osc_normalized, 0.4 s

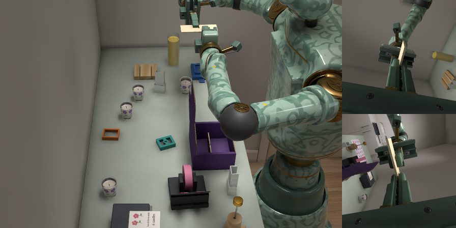R 403 -154 393, -1 100 0, 0 0 100, 2. L 373 -127 393, 0 -100 0, 0 0 -100, 2. Base. Camera 571 1191 1170, -5 -76 -65, -100 6 0

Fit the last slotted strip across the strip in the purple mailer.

[0.001, 0.000, -0.002, 0.000, 0.000, 0.000, 0.46, 0.003, 0.000, -0.002, 0.000, 0.000, 0.000, 1.00, 0.000, 0.000, 0.000]
